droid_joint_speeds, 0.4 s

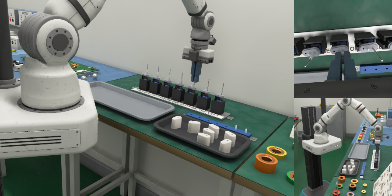R joints -27 42 92 0 46 -9, 585 263 916, -1 0 -100, 58 -81 0, 4. Torso joints 528. Base. Camera 97 -739 1212, 27 90 -33, 96 -26 7

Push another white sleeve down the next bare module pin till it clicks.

[0.00, 0.06, -0.01, 0.00, -0.05, 0.00, 1.00, 0.000, 0.000, 0.000, 0.000]
